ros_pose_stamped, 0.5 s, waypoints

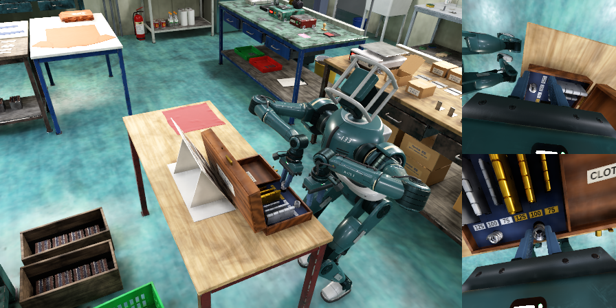R 348 -8 73, 20 1 -98, 3 -100 0, 25. L 344 195 136, 1 -1 -100, 100 3 1, 38. Base. Camera 1053 963 1066, -33 -74 -58, -92 40 2
right_pose: {position: {x: 0.3479, y: -0.0075, z: 0.0729}, orientation: {x: -0.995, y: -0.016, z: -0.101, w: 0.001}}
right_gripper: {position: 0.0248}
left_pose: {position: {x: 0.3438, y: 0.1951, z: 0.1364}, orientation: {x: 0.695, y: 0.719, z: 0.001, w: 0.005}}
left_gripper: {position: 0.0383}
base: {forward: 0.0000, left: 0.0000, turn_left: 0.000}

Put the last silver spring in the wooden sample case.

right_pose: {position: {x: 0.3510, y: -0.0063, z: 0.0623}, orientation: {x: -0.995, y: -0.016, z: -0.101, w: 0.002}}
right_gripper: {position: 0.0004}
left_pose: {position: {x: 0.3435, y: 0.1947, z: 0.1361}, orientation: {x: 0.700, y: 0.714, z: 0.001, w: 0.005}}
base: {forward: -0.0001, left: 0.0002, turn_left: 0.000}
